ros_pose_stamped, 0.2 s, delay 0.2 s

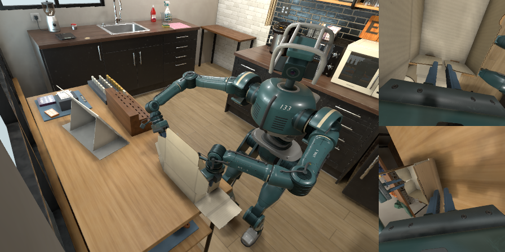R 491 -315 87, -2 64 -76, 1 -76 -64, 11. L 487 12 76, 0 -8 -100, -100 -2 0, 21. Base. Camera 992 423 875, -53 -60 -60, -78 62 7
right_pose: {position: {x: 0.4906, y: -0.3148, z: 0.0873}, orientation: {x: -0.939, y: -0.008, z: 0.006, w: 0.343}}
right_gripper: {position: 0.0112}
left_pose: {position: {x: 0.4870, y: 0.0121, z: 0.0757}, orientation: {x: 0.713, y: -0.700, z: 0.029, w: 0.029}}
left_gripper: {position: 0.0206}
base: {forward: 0.0000, left: 0.0000, turn_left: 0.000}

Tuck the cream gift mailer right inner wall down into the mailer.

right_pose: {position: {x: 0.4917, y: -0.2580, z: 0.0938}, orientation: {x: -0.965, y: -0.008, z: 0.004, w: 0.262}}
right_gripper: {position: 0.0596}
left_pose: {position: {x: 0.4871, y: 0.0133, z: 0.0635}, orientation: {x: 0.714, y: -0.699, z: 0.022, w: 0.033}}
left_gripper: {position: 0.0216}
base: {forward: 0.0000, left: -0.0001, turn_left: 0.000}
